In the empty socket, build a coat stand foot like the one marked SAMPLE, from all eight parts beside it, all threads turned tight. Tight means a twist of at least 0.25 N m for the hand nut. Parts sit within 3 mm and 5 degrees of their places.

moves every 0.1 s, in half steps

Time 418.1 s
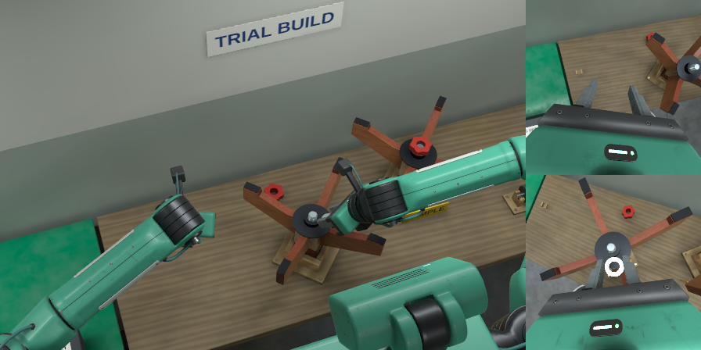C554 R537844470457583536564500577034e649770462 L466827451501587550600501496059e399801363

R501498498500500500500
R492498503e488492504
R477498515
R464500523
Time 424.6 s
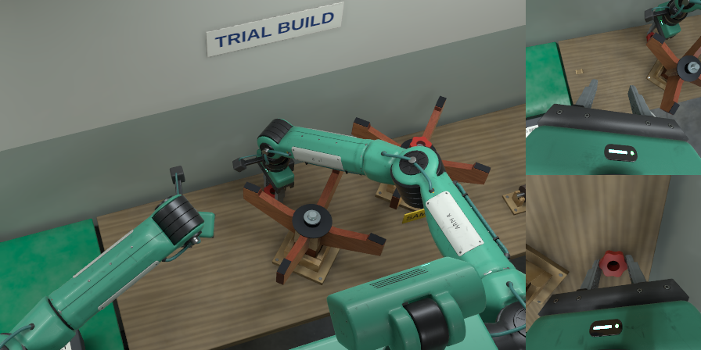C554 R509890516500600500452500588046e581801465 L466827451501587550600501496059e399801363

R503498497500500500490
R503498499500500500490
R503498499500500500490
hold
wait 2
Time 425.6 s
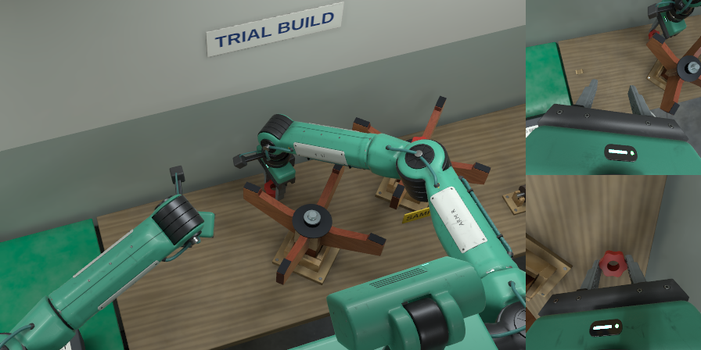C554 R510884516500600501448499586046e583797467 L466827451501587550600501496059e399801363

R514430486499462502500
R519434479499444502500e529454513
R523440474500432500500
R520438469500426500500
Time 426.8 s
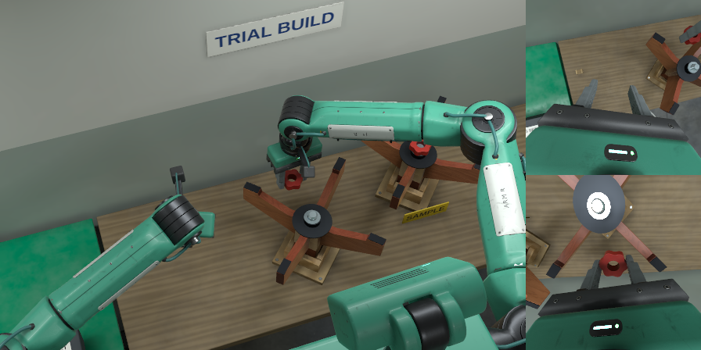C554 R519845494499600501414500450046e607772470 L466827451501587550600501496059e399801363

R516480442500426500500
R516488442500430500500
R514496446500436500500
R512500457500450500500
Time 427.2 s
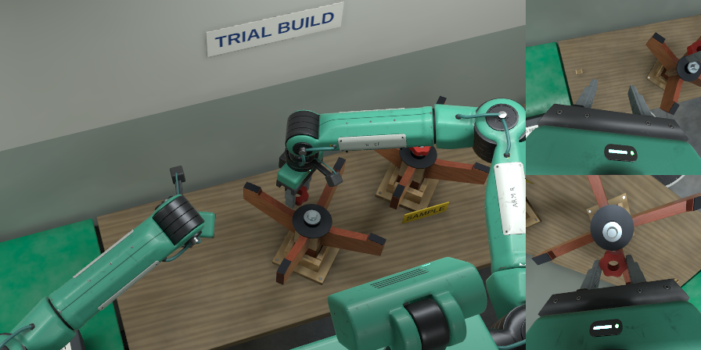C554 R521844482500600501448500414046e612770470 L466827451501587550600501496059e399801363

R507500471500468500500
R504500484500484500500
hold
R503498499
hold
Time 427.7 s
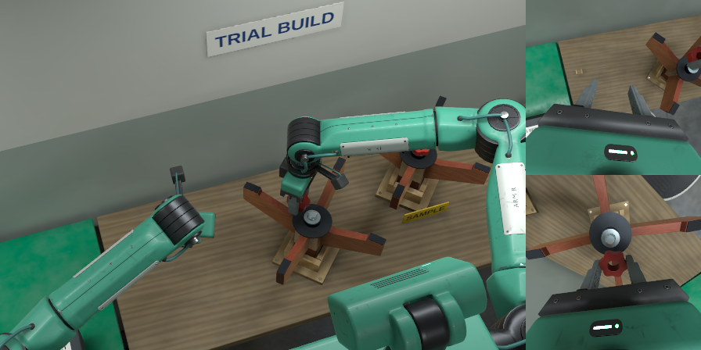C554 R522844479500600501458500409046e613770470 L466827451501587550600501496059e399801363

hold
hold
hold
R500498500
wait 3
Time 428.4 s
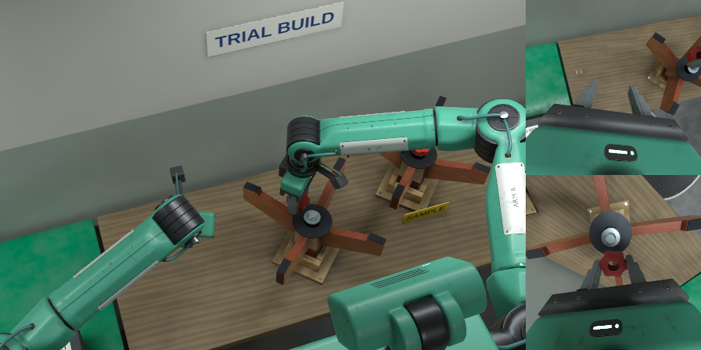C554 R522844480500600501458500409046e613770470 L466827451501587550600501496059e399801363

R521502489
R540506479498500499500
R543506478
R535506481499500497500e522496498
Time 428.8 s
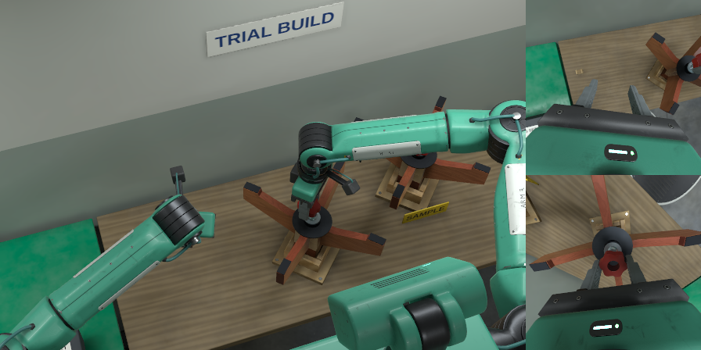C554 R528845476500600500458500409046e619771470 L467827451501587550600501496059e399801363

R522508487
R508510495
R503510497
R503510499
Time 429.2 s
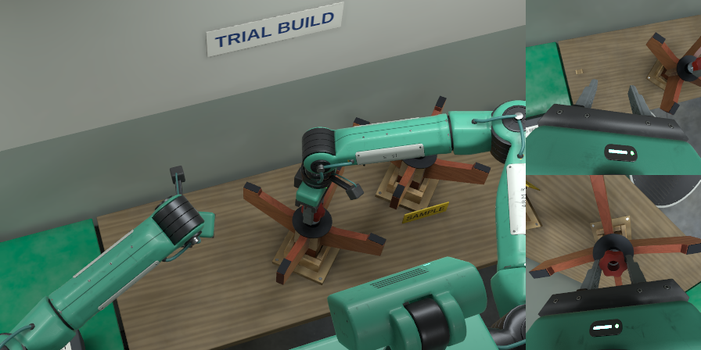C554 R530848475501600500458500409046e620770470 L466827451501587550600501496059e399801363

R503508499
R501508498
hold
hold
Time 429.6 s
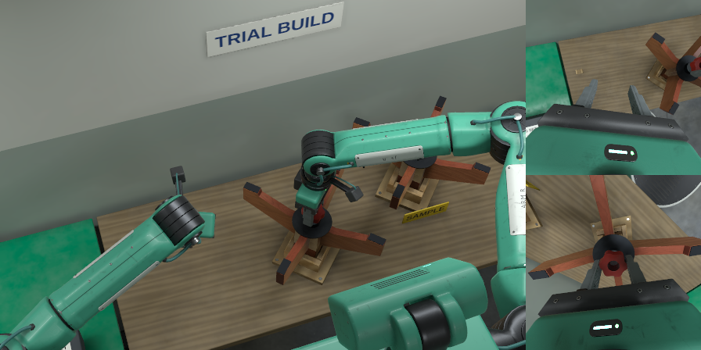C554 R530849475502600501458501409046e620771470 L466827451501587550600501496059e399801363

R503504499
hold
R503504499497504501500
R503504499497530501500
R501504498499560502500
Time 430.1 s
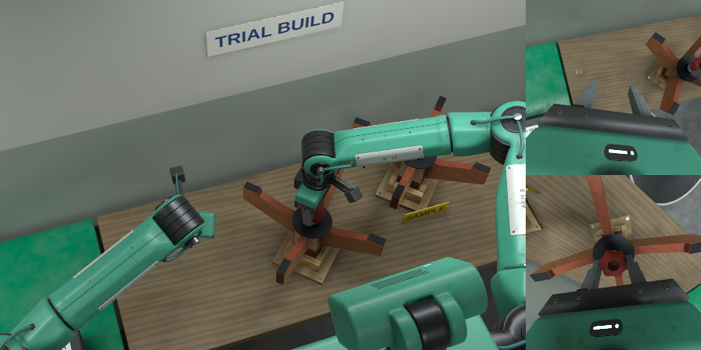C554 R530849475501600500450501413046e620771470 L466827451501587550600501496059e399801363

R501504498500588500500
R503504499500606500500e498494499
R503504499500612500500
R503504499501614498500
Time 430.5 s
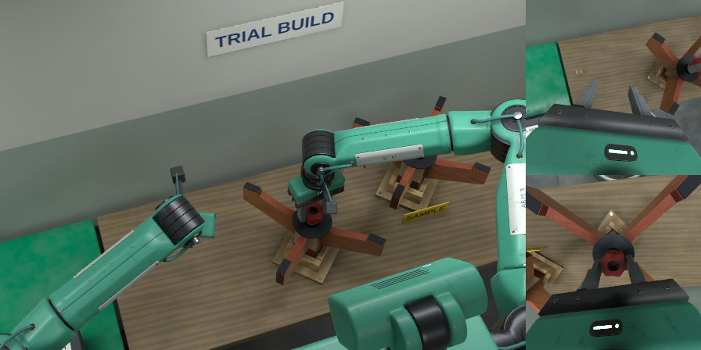C554 R530849475501600500406501467046e620769470 L466827451501587550600501496059e399801363

R503504499501616498500e494494500
R503504499501614498500
R503504499501614498500
R503504499500614496500e492490499
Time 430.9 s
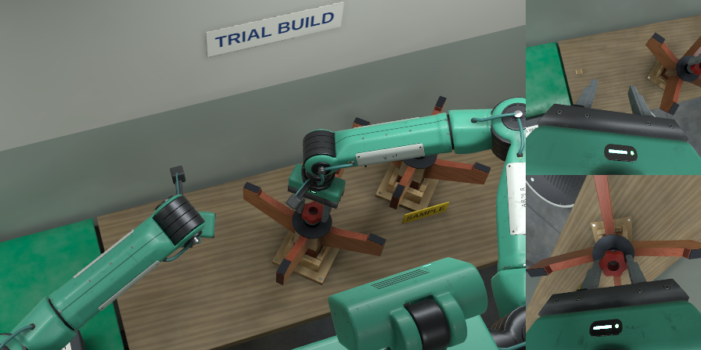C554 R530849475500600500412500548046e620768469 L466827451501587550600501496059e399801363

R504504500500614496500
R505504498500614496500
R505504498500616496500
R505504498498616495500e485486499
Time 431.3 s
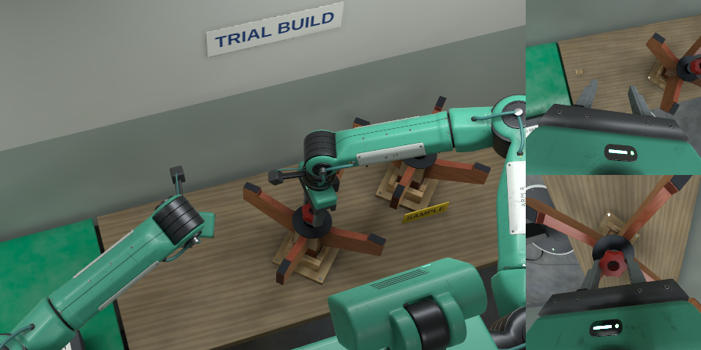C554 R530849475499600501477499597046e619765469 L466827451501587550600501496059e399801363

R503504497498614495500
R503504497498614495500
R503504497498614495500
R503504497497614497500e484488498
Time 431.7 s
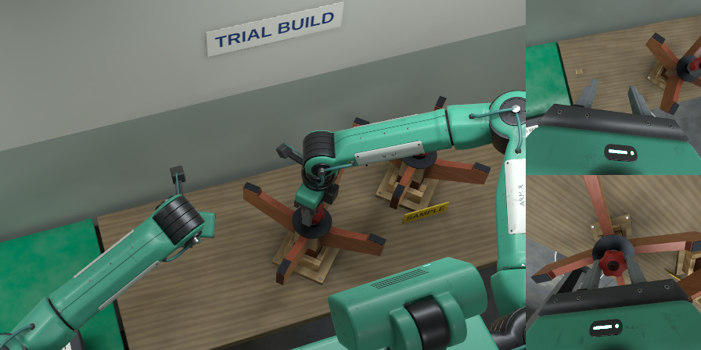C554 R530849475500600501557499582046e618762468 L466827451501587550600501496059e399801363

R503504497497614497500
R503504497497614497500
R503504497497614497500
R503504497499614497500e480484497
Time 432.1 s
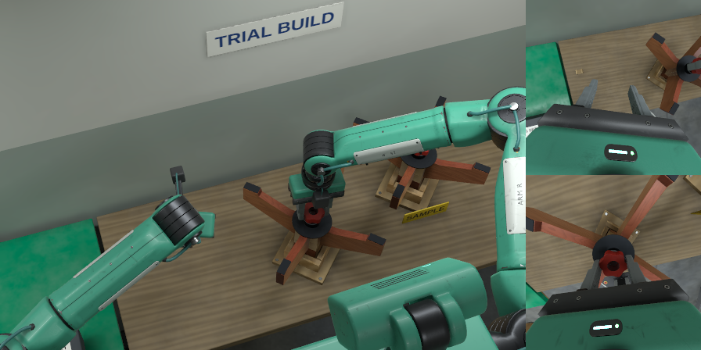C554 R530849475500600501599500513046e616758468 L466827451501587550600501496059e399801363

R501504496500614496500
R501504496498614495500
R504504495497616497500
R504506495497612497500
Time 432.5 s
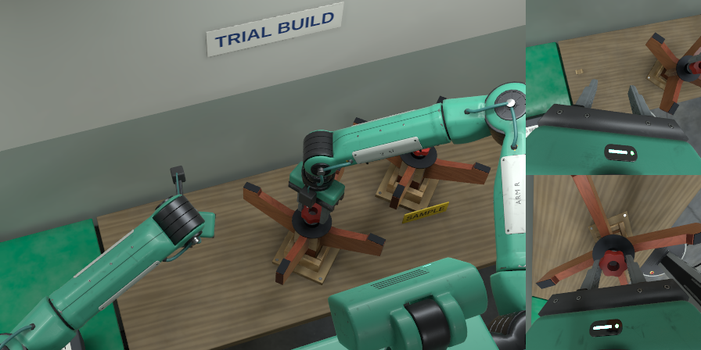C554 R530849475500600501576501435046e614754466 L466827451501587550600501496059e399801363

R502506494497596497500
R501504496497578497500
R501504496497546497500
Re487500499
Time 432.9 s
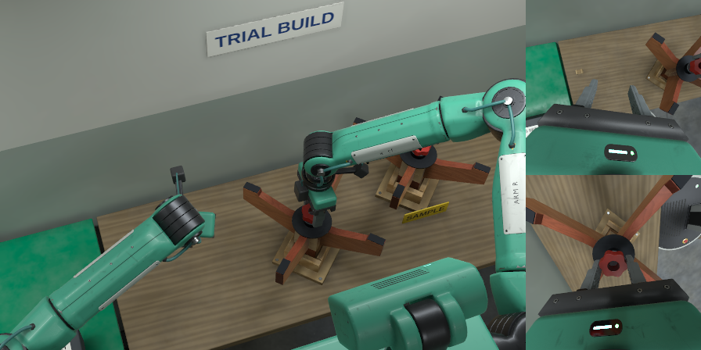C554 R530849475500600501531501405046e612751465 L466827451501587550600501496059e399801363

hold
hold
R501506496497502497516
hold
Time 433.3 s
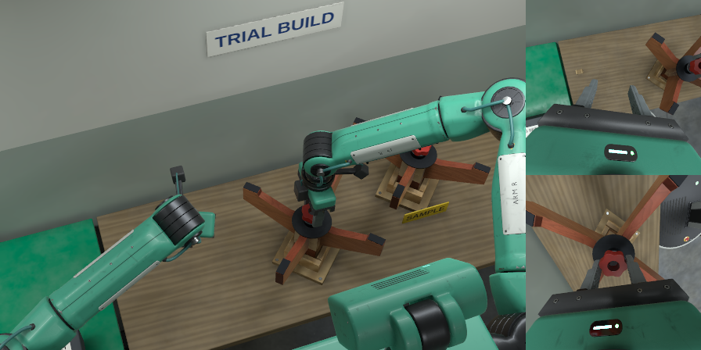C554 R530849475500600501529501404046e612750465 L466827451501587550600501496059e399801363

hold
hold
R503496497500494500500
R503494497499468502500
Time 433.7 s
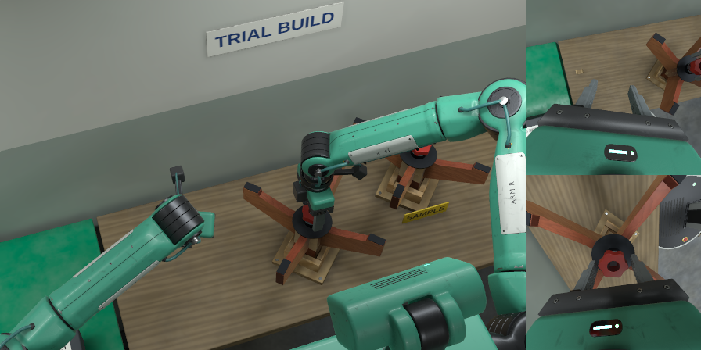C554 R530850475501600500530500405062e611751465 L466827451501587550600501496059e399801363

R503492499499438502500
R504496501499412502500
R502498501499394502500
R503500499499388502500e506522507
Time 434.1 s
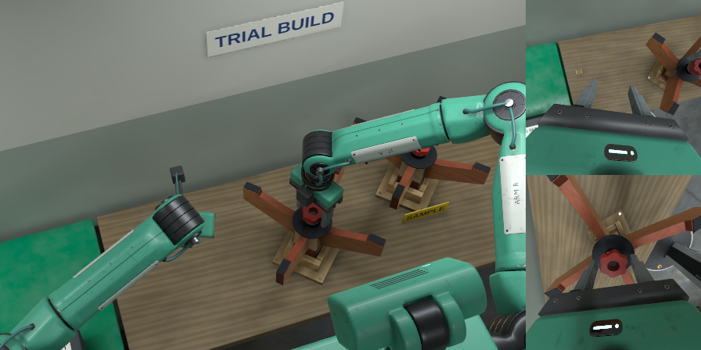C554 R530849475501600500579499439062e614755467 L466827451501587550600501496059e399801363

R503498497499386502500
R501498496499384502500
R503498499499386502500
R503498499499386502500e502518505
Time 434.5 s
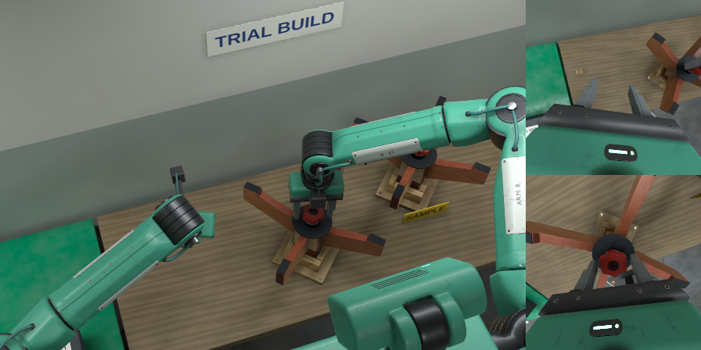C554 R530849475501600500598499519062e616759468 L466827451501587550600501496059e399801363

R503500499499386502500
R501498498499386502500
R503500499499386502500
R502498501499384504500e503516503
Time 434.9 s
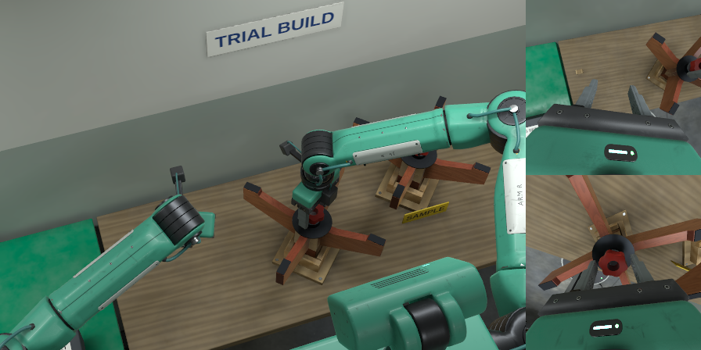C554 R530849475501600500551499586062e617763469 L466827451501587550600501496059e399801363

R503498499499386502500
R501498498499386502500
R501500496499384502500
R503498499499384502500e501516503
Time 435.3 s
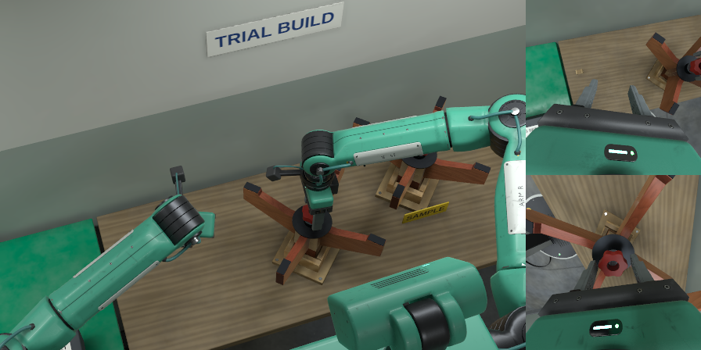C554 R530849475501600500469500595062e618766469 L466827451501587550600501496059e399801363

R503498499499384502500
R503498499499384502500e499510502
R501500498497386501500
R501498498497386501500
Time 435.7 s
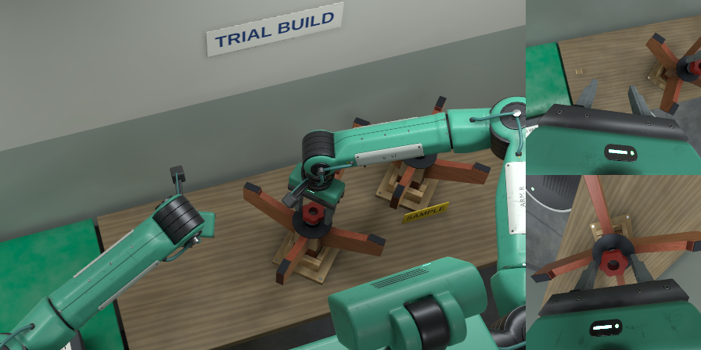C554 R530849475501600500408501539062e619768469 L466827451501587550600501496059e399801363

R503498499499386502500e504512501
R503498499499386502500
R503498499499388502500
R501500498499400502500e499512502
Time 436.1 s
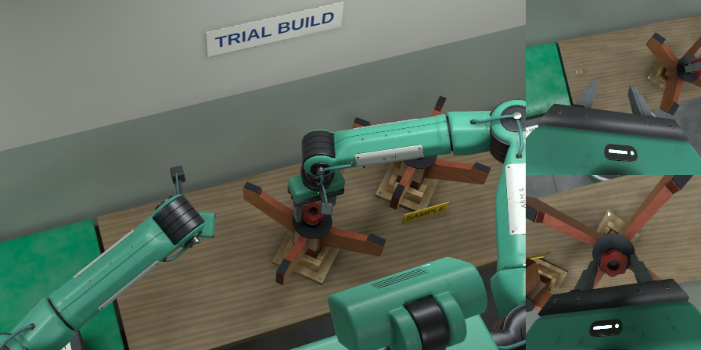C554 R530849475501600500409501458062e620771470 L466827451501587550600501496059e399801363

R503500499499420502460
R503498499500454500460
R503498499500484500460
R503498499500498500490
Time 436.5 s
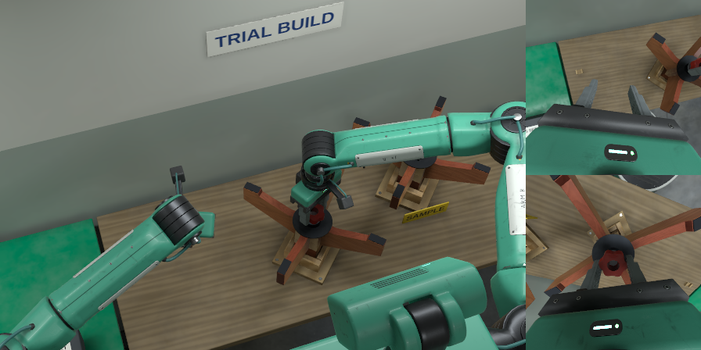C554 R530849475501600500432501427047e620771470 L466827451501587550600501496059e399801363

R503498499500506500490
R503498499500532500490
R503498499500564500500e494494500
R503498499501590498500
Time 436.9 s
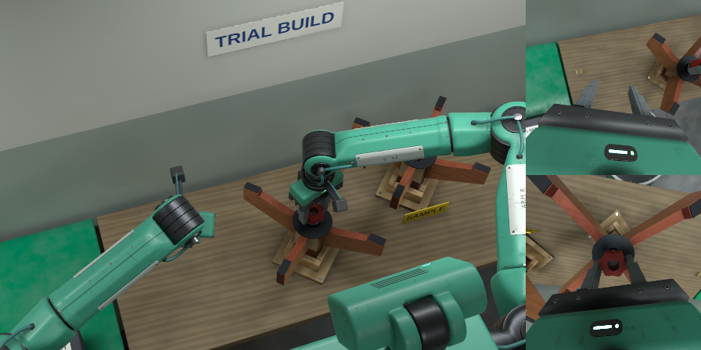C554 R530850475501600500417501445046e620771470 L466827451501587550600501496059e399801363

R503498499501608498500
R503498499501616498500e492490499
R503498499501616496500
R503498499501618496500
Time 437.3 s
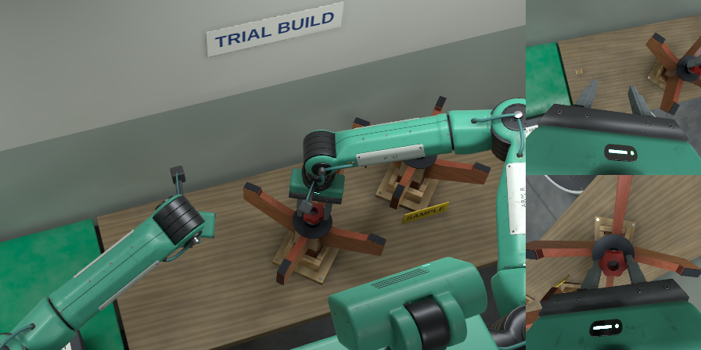C554 R530850475500600500403500524046e620769469 L466827451501587550600501496059e399801363

R503498499500618496500
R503498497500618496500e487490499
R503500497500616496500
R503500497500616496500e485486499
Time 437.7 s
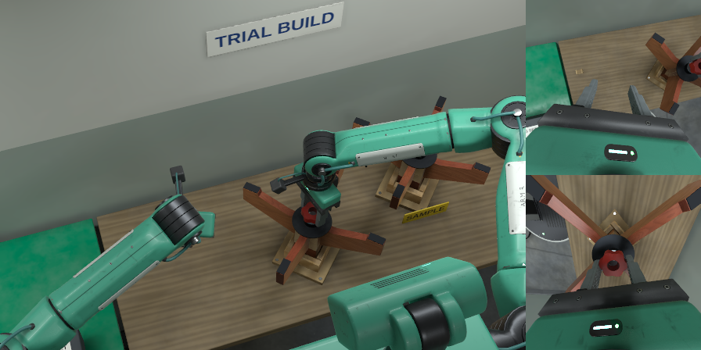C554 R530850475500600501455499589046e619766469 L466827451501587550600501496059e399801363

R503500497500618496500
R503500497497618497500
R503500499497618497500e490488498
R501500498499616497500
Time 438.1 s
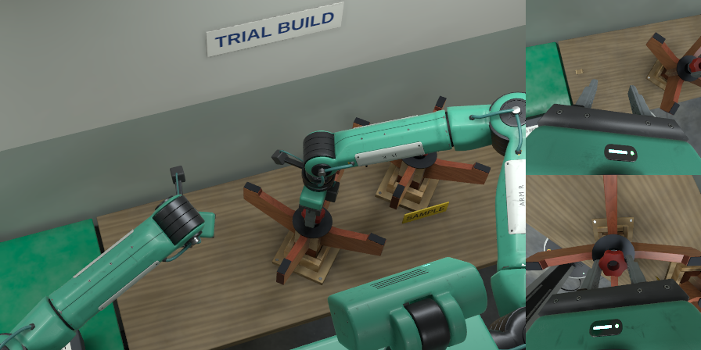C554 R530850475500600501539499592046e618763469 L466827451501587550600501496059e399801363

R501500498499618497500
R501500498499616497500
R503500499499616497500e486484497
R503500499499618497500
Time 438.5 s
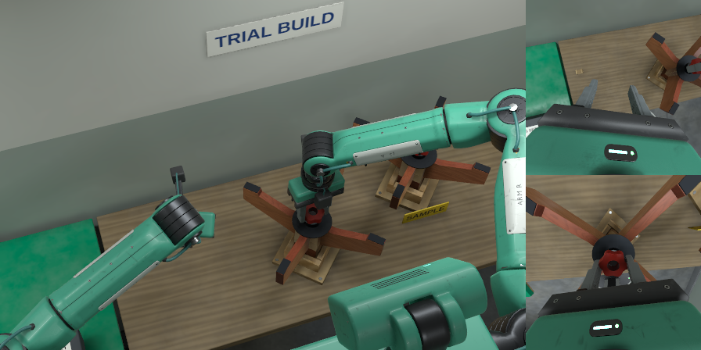C554 R530850475500600500595499530046e616760468 L466827451501587550600501496059e399801363

R503500499499618497500
R503500499499616497500
R503500499499616497500
R503500497500618496500e479478494
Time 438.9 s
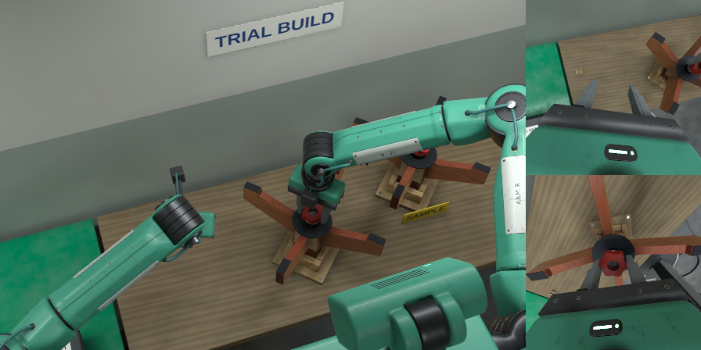C554 R530850475500600501585501447046e615756467 L466827451501587550600501496059e399801363

R503500497500616496500
R503500497497600497500
R503500499497580497500
R503500497497546497500
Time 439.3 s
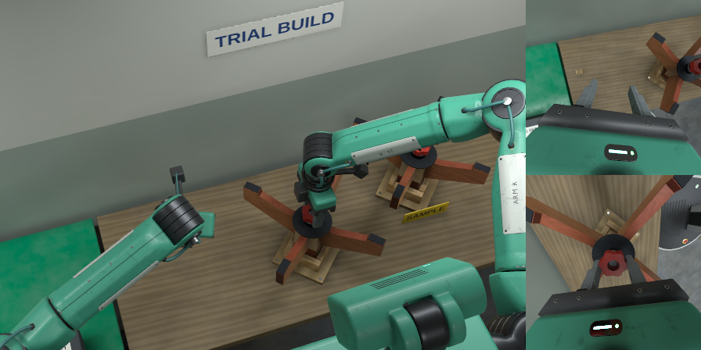C554 R530850475500600501527501404046e612751465 L466827451501587550600501496059e399801363

hold
hold
hold
R503500499496500499516
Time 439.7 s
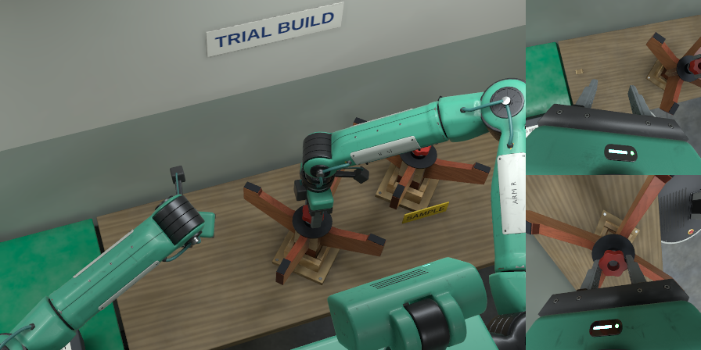C554 R530850475500600501520501402046e612751465 L466827451501587550600501496059e399801363

hold
hold
hold
R501498496500484500500
